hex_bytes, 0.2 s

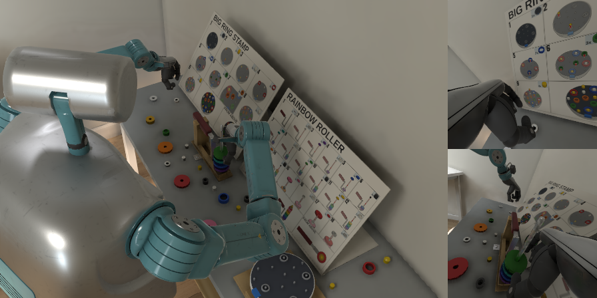R 11 1083 1026, -31 95 0, 2 0 100, 32, tips 16 15 108, 16 79 109, 7 44 69. L -154 1099 1361, 30 95 -9, -28 0 -96, 12, tips 18 -28 107, 17 -66 107, 6 -44 75. Base. Camera 1975, 1 72 69, 100 -1 0

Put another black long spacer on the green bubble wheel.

69376D74B800800800D258078837FC8057867FC800800800800800800800800800DE9800800800800800800800800800800800800
